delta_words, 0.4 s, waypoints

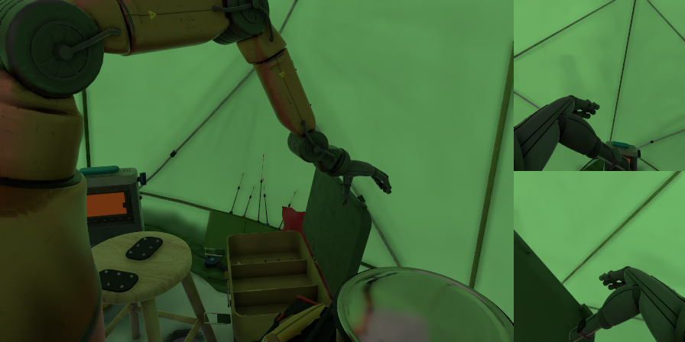R 255 385 842, 28 95 14, 93 -30 19, 81, tips 13 -10 103, 18 89 104, 3 90 105, -11 90 102. L -648 72 854, 45 45 77, 68 39 -62, 81, tips 13 10 103, 18 -89 104, 3 -89 105, -11 -90 102. Camera 1024, 0 36 93, 100 0 0

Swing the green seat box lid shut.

R left 9 down 33 near 2 L right 0
